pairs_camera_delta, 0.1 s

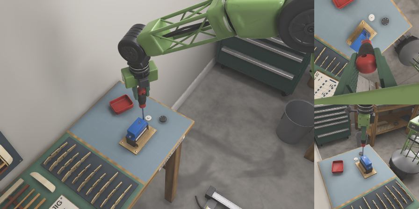R -55 -30 1037, 1 61 79, 93 -29 21, 31. Base. Camera 1886, -1 -62 -79

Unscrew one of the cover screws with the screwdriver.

position x=+0 y=-1 z=+0 rotation rx=+0.2 ry=+12.6 rz=+16.1 grip=-31 | base forward=+0 left=+0 turn_left=+0.0
